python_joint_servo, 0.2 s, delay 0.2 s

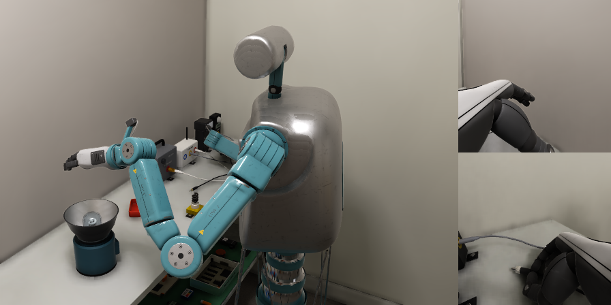R joints 10 13 25 95 -42 -93 134, 336 -611 7, 33 -58 -74, -87 -49 0, 0, tips 18 36 107, 19 54 109, 6 44 65. L joints 38 41 -11 129 38 -77 92, 547 212 314, 45 -70 -55, -84 -54 -1, 96, tips 15 12 123, 21 -106 124, 4 -106 125. Torso joints 286. Base. Camera -64 1269 878, 19 -89 -41, -97 -22 4
right.servo_j([0.167, 0.224, 0.441, 1.658, -0.732, -1.623, 2.343])
right.gripper.move(0.000)
right.move_thumb(0.018, 0.036, 0.107)
right.move_index(0.019, 0.054, 0.109)
right.move_middle(0.006, 0.044, 0.065)
left.servo_j([0.661, 0.720, -0.194, 2.258, 0.657, -1.337, 1.601])
left.gripper.move(0.096)
left.move_thumb(0.015, 0.012, 0.123)
left.move_index(0.021, -0.106, 0.124)
left.move_middle(0.004, -0.106, 0.125)
torso.move(0.286)
base.move(0.000, 0.000, 0.000)

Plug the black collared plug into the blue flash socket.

right.servo_j([0.072, 0.285, 0.458, 1.729, -0.585, -1.462, 2.200])
right.move_thumb(0.019, 0.045, 0.102)
right.move_index(0.021, 0.045, 0.102)
right.move_middle(0.006, 0.045, 0.063)
left.servo_j([0.660, 0.720, -0.193, 2.259, 0.656, -1.336, 1.601])
